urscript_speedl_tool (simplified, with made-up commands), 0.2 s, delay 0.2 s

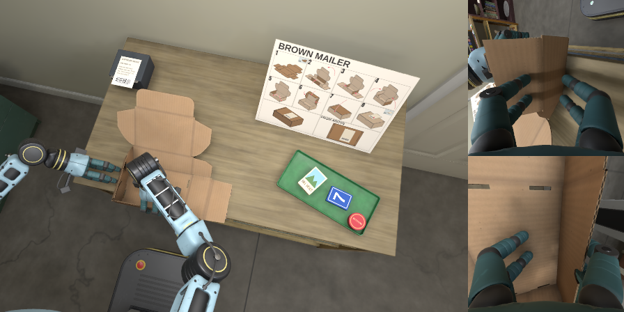R -251 995 132, -4 96 -26, -19 -26 -95, 58, tips 19 -33 130, 19 41 131, -19 41 131, -19 -30 130. L -391 937 205, 72 68 -14, -67 73 14, 45, tips 19 31 131, 19 -30 131, -19 -31 131, -19 31 131. Base. Camera 1840, 0 96 27, 100 0 0

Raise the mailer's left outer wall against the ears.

right: speedl(in_tool([0.000, 0.000, 0.000, 0.00, 0.00, 0.00]), a=5)
right: rq_move(114)
right: set_thumb([0.000, 0.000, 0.000])
right: set_index([0.000, 0.000, 0.000])
right: set_middle([0.000, 0.000, 0.000])
right: set_ring([0.000, 0.000, 0.000])
left: speedl(in_tool([-0.002, -0.007, 0.017, -0.21, 0.02, -0.02]), a=5)
left: rq_move(146)
left: set_thumb([0.000, 0.000, 0.000])
left: set_index([0.000, 0.000, 0.000])
left: set_middle([0.000, -0.006, 0.000])
left: set_ring([0.000, 0.000, 0.000])
set_base([0.000, 0.000, 0.00])
